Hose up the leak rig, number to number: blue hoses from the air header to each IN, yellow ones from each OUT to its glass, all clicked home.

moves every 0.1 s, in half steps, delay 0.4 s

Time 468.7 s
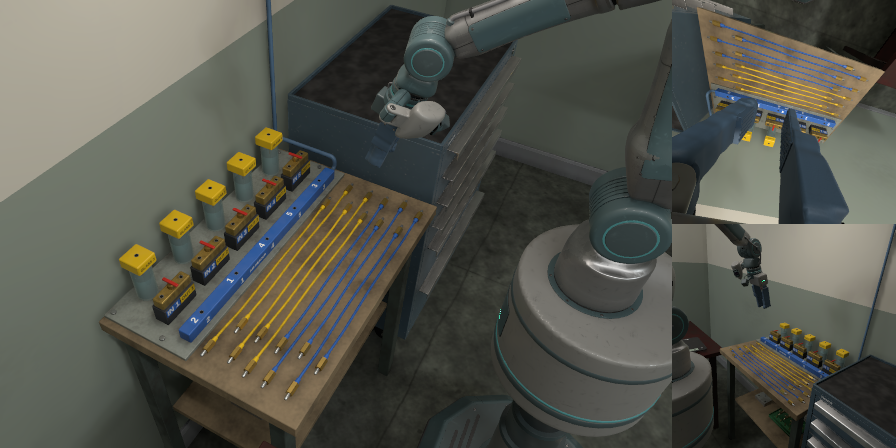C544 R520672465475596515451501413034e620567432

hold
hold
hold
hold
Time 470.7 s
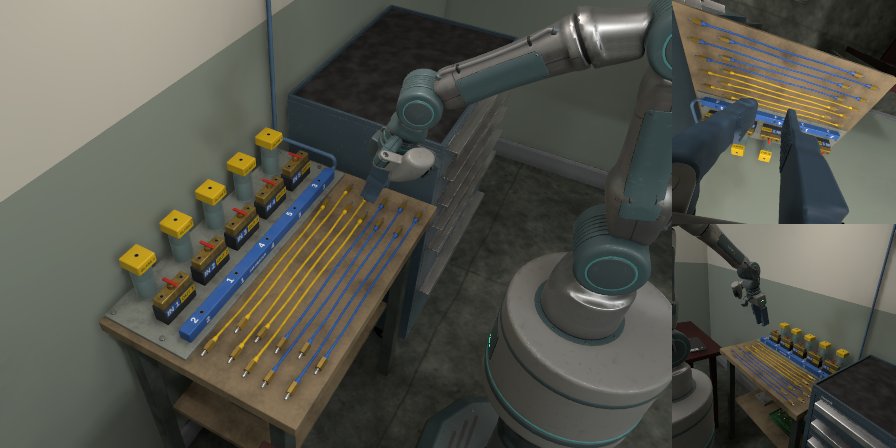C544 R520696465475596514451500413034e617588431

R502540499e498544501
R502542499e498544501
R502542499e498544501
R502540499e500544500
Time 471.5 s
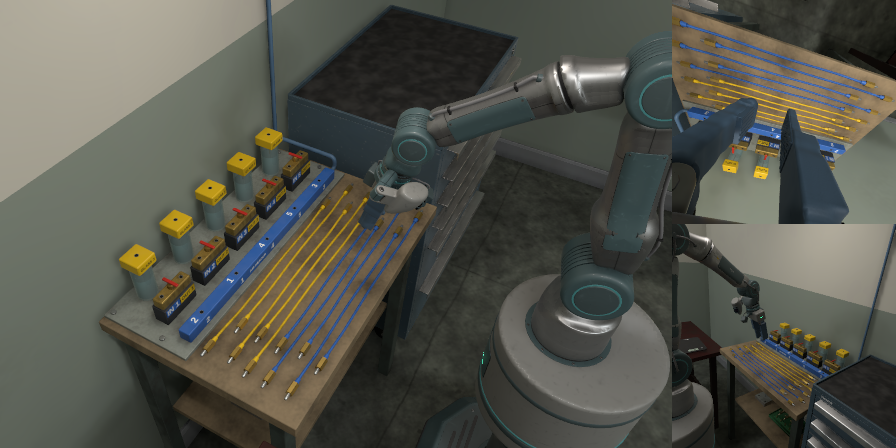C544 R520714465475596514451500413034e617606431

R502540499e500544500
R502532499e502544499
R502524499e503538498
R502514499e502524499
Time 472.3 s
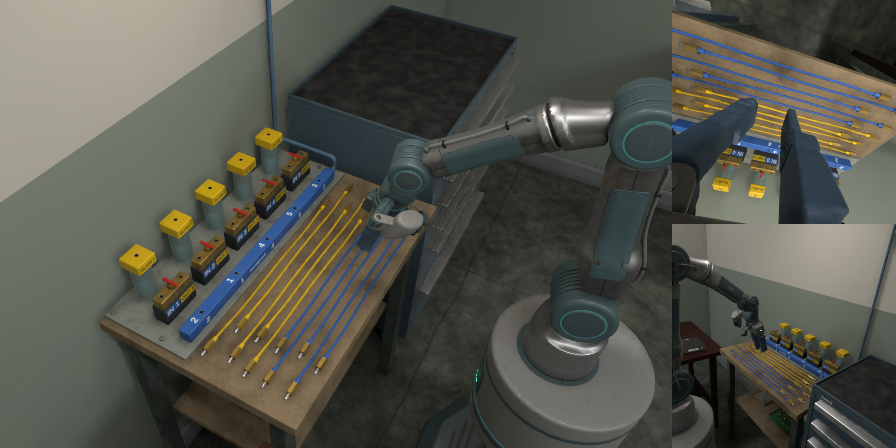C544 R521730465475596514451500413034e618624431

R494532622486558499500
R495532632486568500500
R496534636484574502500
R496534636484576503500
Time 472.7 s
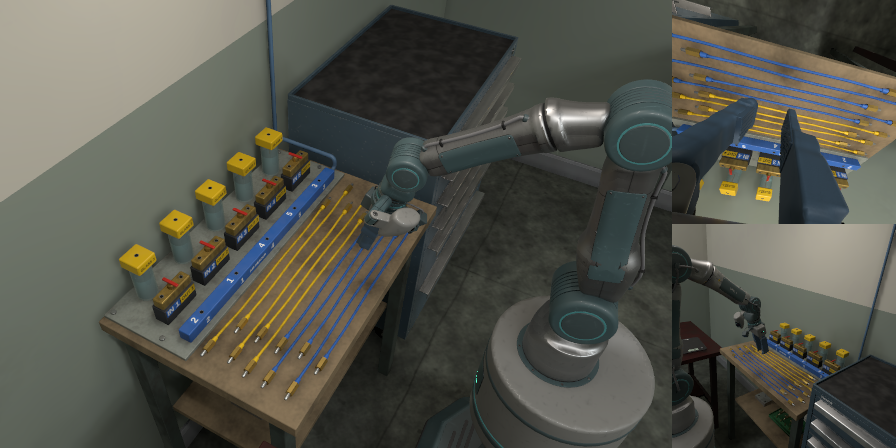C544 R520731471477596514443498418034e616625432

R495534636483576506500
R493532637485574509500
R495532637487572508500
R493532636489568510500
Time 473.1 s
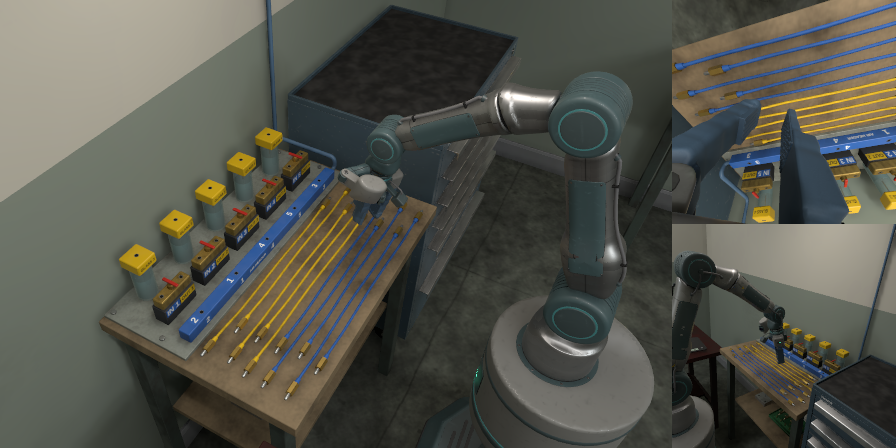C544 R519739498483598512411490455030e602629443

R492532636491564511500
R493532629495556511500
R494524606498542510500
R495516576499528506500
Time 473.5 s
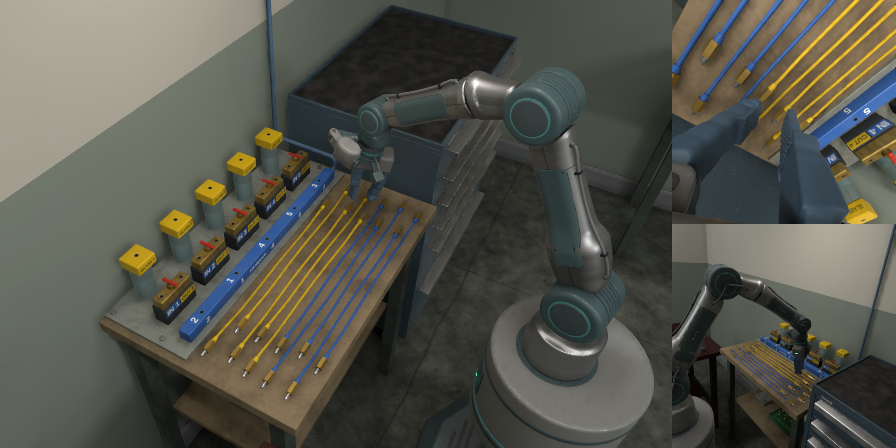C544 R517746526485598509402484507030e590637460

R497506542502516505500
R497502518
R499498504502502501500
hold
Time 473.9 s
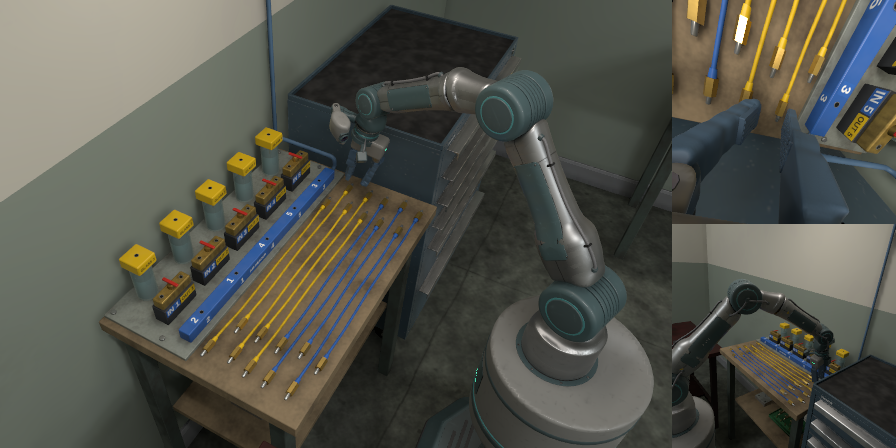C544 R516752550482598510411479541030e584647477

hold
hold
R501496498
hold
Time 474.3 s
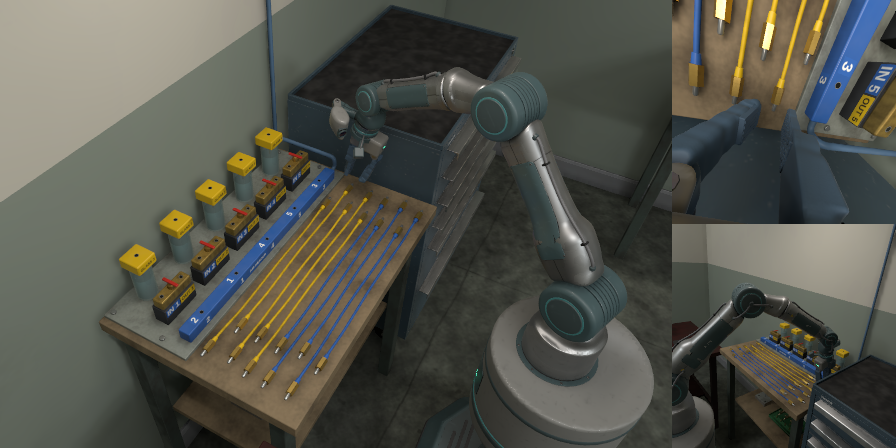C544 R515753555481598511414478546030e583650481

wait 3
R501496496
R502494494
hold
hold
R501498498
R500502496500500500490
R491516486
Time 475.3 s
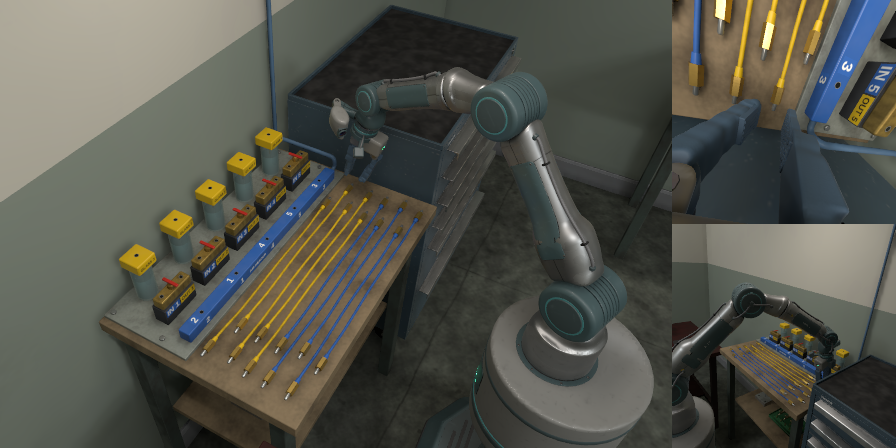C544 R515753555481598511414478546030e583650480

R482534474
R481548471
R487552478
R496544488
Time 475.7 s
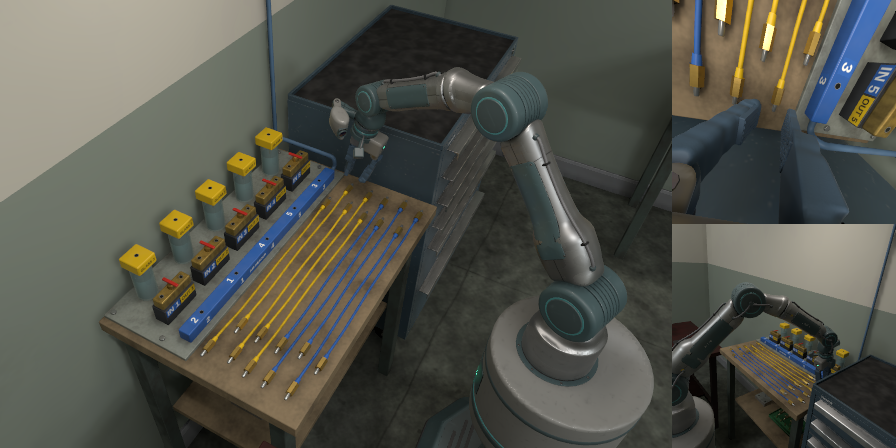C544 R515754554481598511414478546030e583650480

R500532494
R501516498
hold
hold
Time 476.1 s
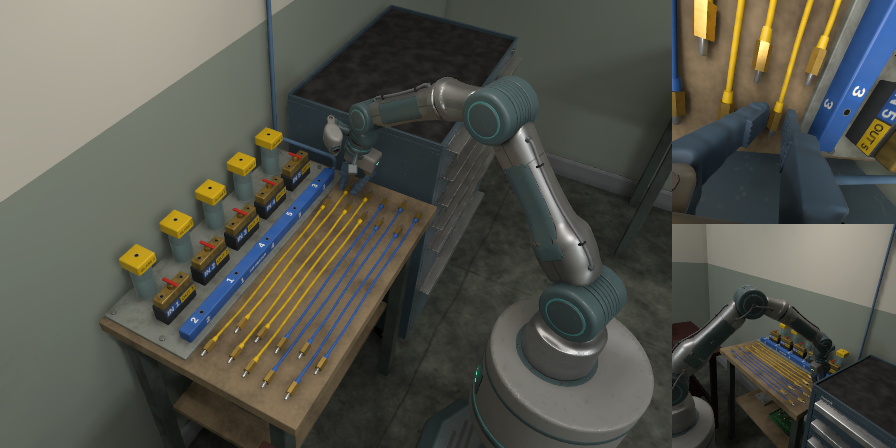C544 R512764550481598511414478546020e579652480

R507456509500500500510
R513410521
R512412518
R509462506
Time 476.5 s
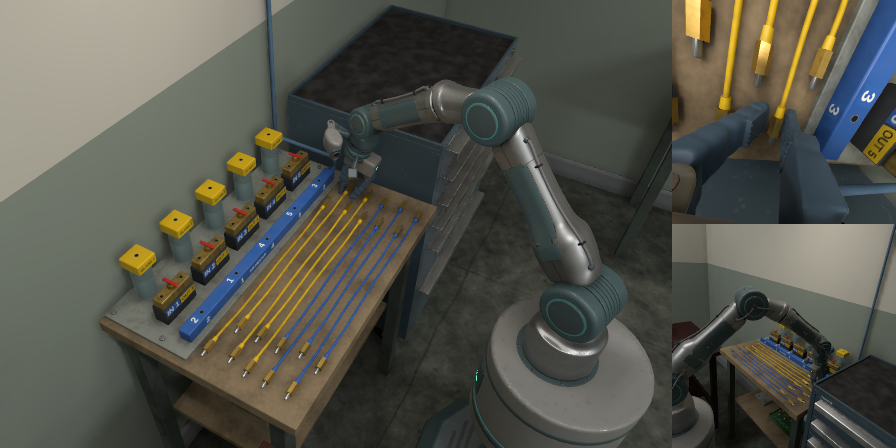C544 R512765550481598511414478546020e578654481

hold
hold
hold
hold
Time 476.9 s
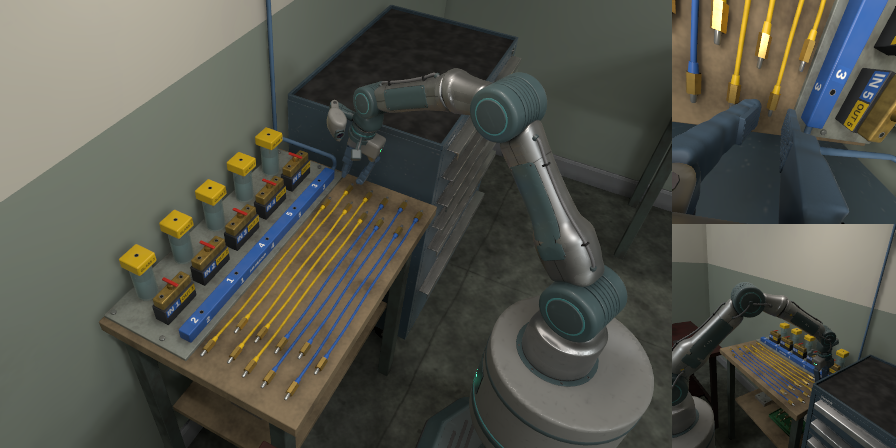C544 R514753553481598511414478546030e582650480

R496516488502500501490
R493536480
R494550478500502500500
R497548486
R499540493
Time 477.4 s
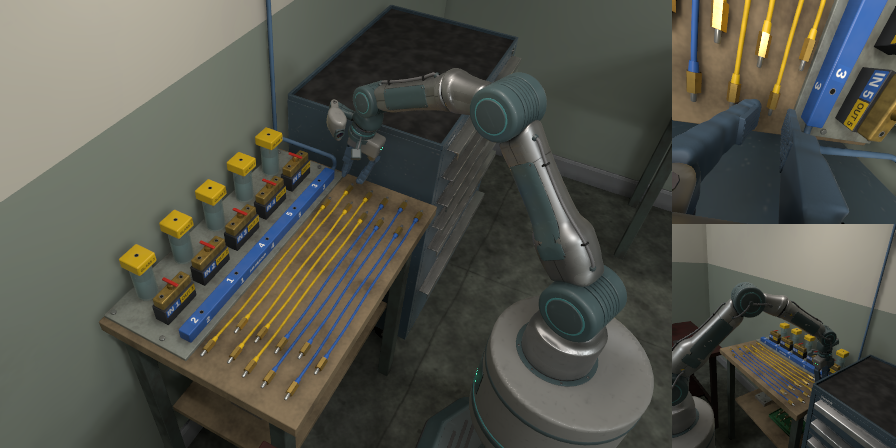C544 R514753553481598511414478546030e582650480

R500528496
R501514496
hold
hold
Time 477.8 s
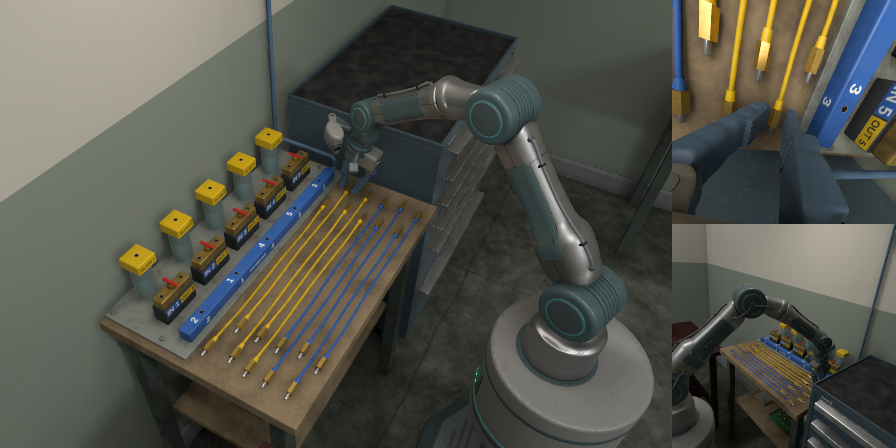C544 R512762550481597511414478547020e580652480

R501506498500500500490
R501506498500500500490
R501506498500500500490
hold
R501504498501500498493
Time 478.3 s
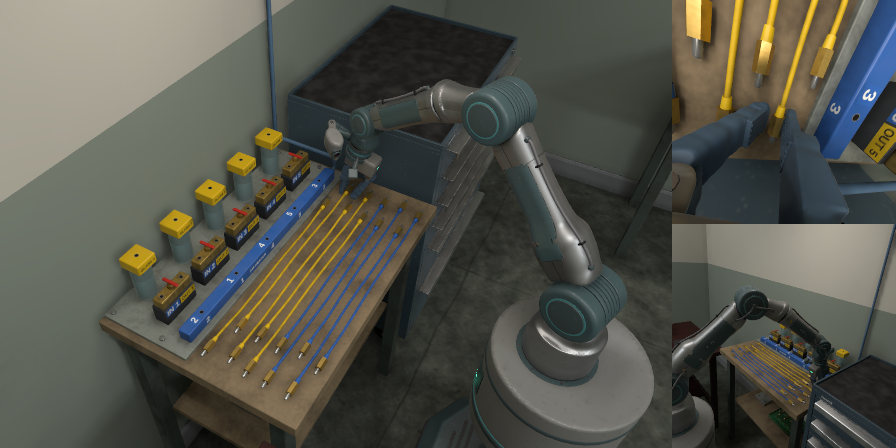C544 R512765550480597511414477547020e579653481

R501504498501500498493
R501504498501500498494
hold
hold
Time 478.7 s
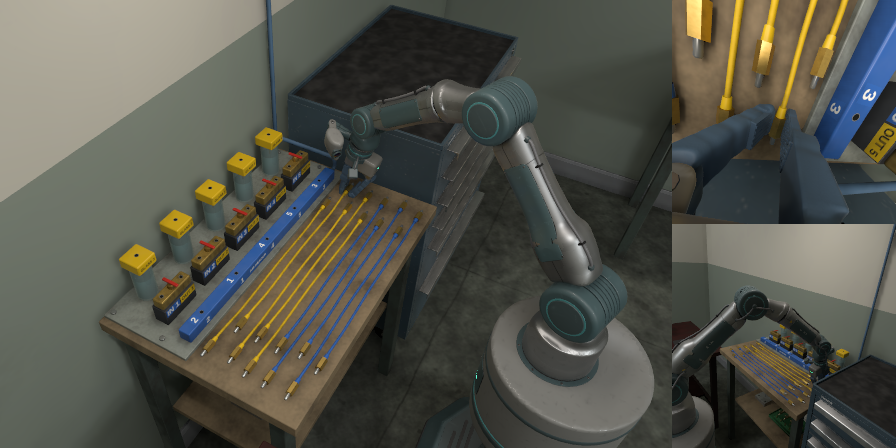C544 R512765550480597511414477547013e579653481

hold
R501498498
R501484498
R500468496502500501500
